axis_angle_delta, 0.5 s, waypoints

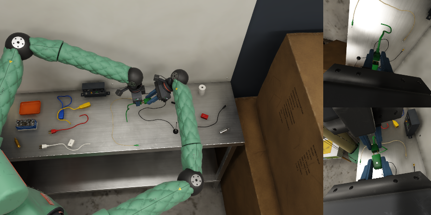R 836 -80 210, -53 52 -67, 71 71 0, 24. L 794 -38 210, 2 -3 -100, 72 69 -1, 20. Camera 71 -615 1624, 46 27 -85, 53 -85 2

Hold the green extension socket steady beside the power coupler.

right position: 0.0 0.0 0.0; gripper: 0.0
left position: 0.7 -0.7 0.0; rotation: -0.33 -0.88 0.33 0.1; gripper: 0.0
